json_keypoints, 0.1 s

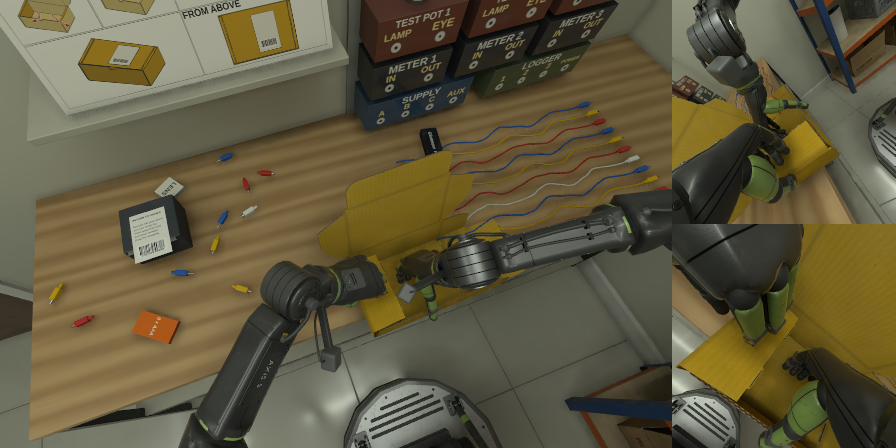R 417 -38 835, -38 3 -92, 92 12 -37, 90, tips 15 -10 123, 21 96 125, 3 95 125, -12 93 121, -28 93 108. L 441 80 891, 6 -4 -100, -2 100 -4, 26, tips 15 -31 124, 22 -78 128, 4 -67 127, -13 -63 122, -27 -65 109. Base. Camera 309 168 1539, 41 -13 -90, -34 -94 -1
{"right": {"points": [463.0, -41.5, 945.9, 366.8, -44.3, 855.5, 468.1, -31.4, 814.4], "thumb": [15.1, -9.6, 123.3], "index": [21.3, 96.2, 125.4], "middle": [3.2, 94.8, 124.8], "ring": [-12.5, 92.6, 121.3], "little": [-27.9, 93.1, 107.8]}, "left": {"points": [433.7, 83.9, 1010.2, 441.0, 102.8, 889.7, 441.8, 56.5, 891.4], "thumb": [15.0, -31.1, 124.4], "index": [21.7, -78.1, 127.8], "middle": [4.2, -66.7, 126.7], "ring": [-12.8, -62.8, 121.6], "little": [-27.5, -64.8, 109.2]}, "base": [0.0, 0.0, 0.000]}

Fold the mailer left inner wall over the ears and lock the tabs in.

{"right": {"points": [463.5, -41.6, 942.9, 368.3, -44.1, 852.6, 465.8, -31.6, 812.0], "thumb": [14.6, -4.1, 124.1], "index": [21.3, 96.4, 125.4], "middle": [3.6, 97.8, 125.2], "ring": [-12.5, 92.4, 121.3], "little": [-28.3, 93.8, 107.5]}, "left": {"points": [433.9, 83.5, 1005.8, 441.3, 102.0, 885.5, 442.0, 58.7, 886.6], "thumb": [15.0, -29.1, 124.4], "index": [20.8, -75.1, 127.9], "middle": [4.2, -63.9, 125.3], "ring": [-12.8, -65.4, 121.6], "little": [-27.5, -67.4, 109.3]}, "base": [0.1, 0.0, 0.000]}
